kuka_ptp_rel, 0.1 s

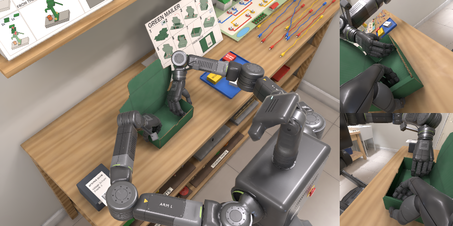R joints 88 23 -74 54 122 -102 -45, 505 -110 860, -57 -6 -82, -6 100 -3, 26, tips 16 27 123, 21 66 124, 4 69 125, -13 73 122, -27 71 109. L joints 99 35 -92 85 112 -60 -42, 536 74 839, 0 4 -100, -7 100 3, 42, tips 15 -19 124, 21 -75 126, 4 -76 125, -13 -75 122, -28 -78 109. Torso joints 184. Base. Camera -11 593 2018, 39 -45 -81, -74 -67 2

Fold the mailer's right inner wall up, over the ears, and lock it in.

R: PTP_REL {A1 -0.15, A2 0.32, A3 0.32, A4 -0.04, A5 0.26, A6 0.12, A7 -0.06}
R: GRIP(7.9)
R: SET_index({index_x 0.0, index_y -2.4, index_z -0.7})
R: SET_middle({middle_x -0.1, middle_y -1.0, middle_z 0.0})
L: GRIP(41.2)
